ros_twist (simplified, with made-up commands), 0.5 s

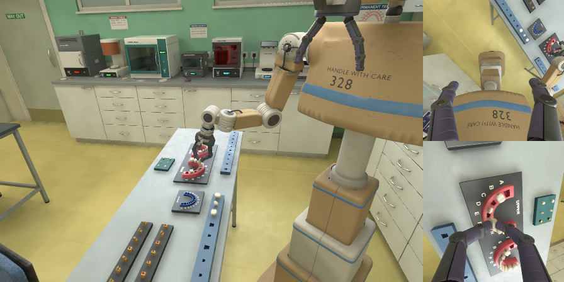R 299 -539 88, 11 -24 -97, 43 -87 26, 2, tips 0 -10 145, 0 9 146. L 281 -43 575, 0 0 -100, 0 -100 0, 126, tips 0 75 146, 0 -74 147. Base. Camera 880 217 679, -58 -67 -46, -75 67 -3

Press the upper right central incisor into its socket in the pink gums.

right_twist: {linear: {x: -0.004, y: 0.002, z: -0.032}, angular: {x: -0.03, y: -0.02, z: 0.02}}
right_gripper: {position: 0.000}
right_thumb: {thumb_x: 0.000, thumb_y: 0.000, thumb_z: 0.000}
right_index: {index_x: 0.000, index_y: 0.000, index_z: 0.000}
left_twist: {linear: {x: 0.000, y: 0.000, z: 0.000}, angular: {x: 0.00, y: 0.00, z: 0.00}}
left_gripper: {position: 0.126}
left_thumb: {thumb_x: 0.000, thumb_y: 0.000, thumb_z: 0.000}
left_index: {index_x: 0.000, index_y: 0.000, index_z: 0.000}
cmd_vel: {linear: {x: 0.000, y: 0.000}, angular: {z: 0.000}}
